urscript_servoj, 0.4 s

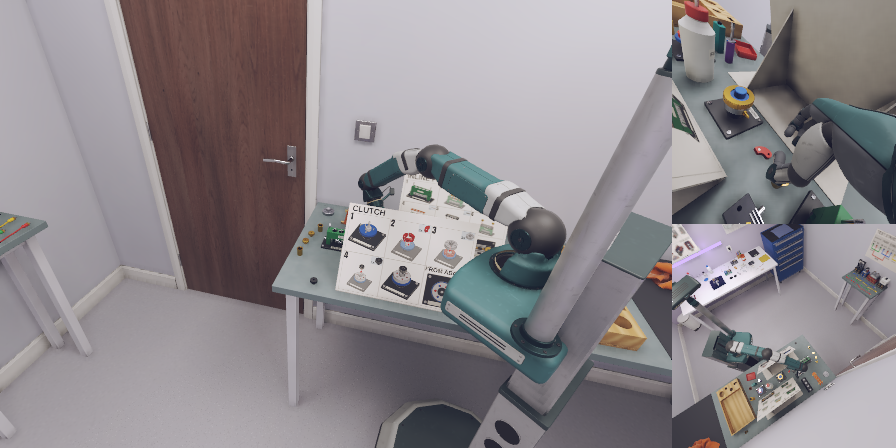R joints 9 78 53 90 -158, 547 -107 65, -14 -21 -97, -89 45 3, 16, tips 17 25 106, 17 69 107, 6 44 74. Torso joints 766. Base. Camera -144 776 859, 62 -55 -55, -63 -77 6
servoj([0.1626, 1.3628, 0.9207, 1.5778, -2.7520])
rq_move(212)
set_thumb([0.017, 0.025, 0.106])
set_index([0.017, 0.069, 0.107])
set_middle([0.006, 0.044, 0.074])
set_torso([0.766])
set_base([0.000, 0.000, 0.0000])

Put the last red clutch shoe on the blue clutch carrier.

servoj([0.1944, 1.4090, 0.9308, 1.5238, -2.9176])
rq_move(213)
set_thumb([0.016, 0.025, 0.106])
set_index([0.017, 0.070, 0.107])
set_base([0.000, 0.000, -0.0003])
